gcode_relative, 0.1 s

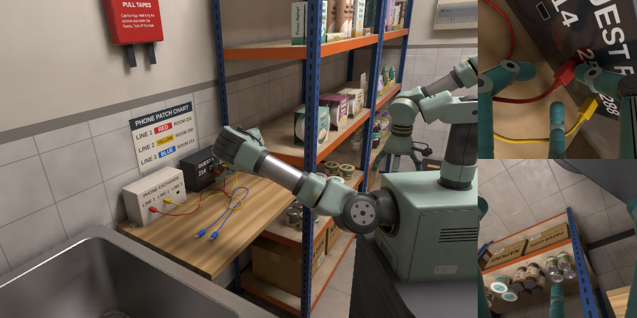R 314 -8 115, 0 0 -100, 0 100 0, 142, tips 0 -82 147, 71 41 147, -71 41 147. L 534 602 60, 41 58 -71, 41 58 71, 48, tips 0 28 147, 29 -17 145, -29 -17 145. Base. Camera -623 483 600, 92 3 -39, 1 -100 -6

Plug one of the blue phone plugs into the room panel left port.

T2 G91 G1 X-2.4 Y-2.0 Z3.9 A0.0 B0.0 C0.0 S43.1
